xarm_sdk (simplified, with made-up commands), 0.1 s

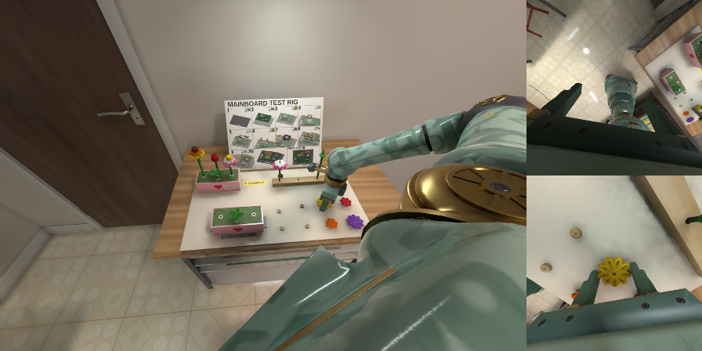R 271 -496 29, 1 0 -100, 41 -91 0, 55. L 455 190 445, 0 0 -100, 0 -100 0, 110. Base. Camera 115 -53 608, 52 -45 -73, -65 -76 0
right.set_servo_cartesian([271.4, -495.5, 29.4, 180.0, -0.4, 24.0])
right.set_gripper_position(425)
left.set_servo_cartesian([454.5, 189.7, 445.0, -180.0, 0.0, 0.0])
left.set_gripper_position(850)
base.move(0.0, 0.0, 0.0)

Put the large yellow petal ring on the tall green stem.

right.set_servo_cartesian([271.7, -495.6, 48.9, 179.9, -0.4, 24.0])
right.set_gripper_position(378)
left.set_servo_cartesian([454.6, 189.9, 444.9, -180.0, 0.0, 0.0])
base.move(0.1, 0.0, 0.0)
